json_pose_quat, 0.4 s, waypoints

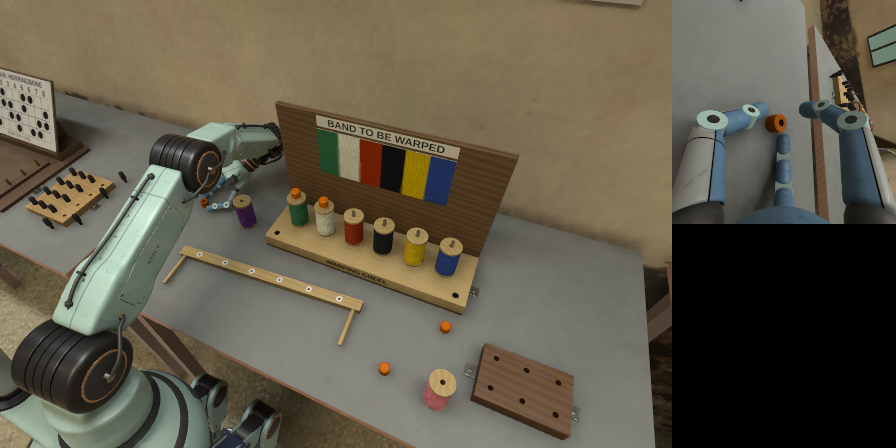R 447 196 26, -71 54 -45, 35 83 44, 42, tips 0 -28 146, 24 14 146, -27 15 147. Base. Camera -62 -487 753, 59 31 -75, 43 -90 -4
{"arm": {"position": [0.447, 0.196, 0.026], "rotation": [0.437, -0.056, -0.850, -0.287], "gripper": 0.042, "thumb": [0.000, -0.028, 0.146], "index": [0.024, 0.014, 0.146], "middle": [-0.027, 0.015, 0.147]}, "base": [0.000, 0.000, 0.000]}

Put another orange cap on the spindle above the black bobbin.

{"arm": {"rotation": [0.438, -0.056, -0.851, -0.286], "gripper": 0.037, "thumb": [0.000, -0.024, 0.147], "middle": [-0.022, 0.013, 0.147]}}
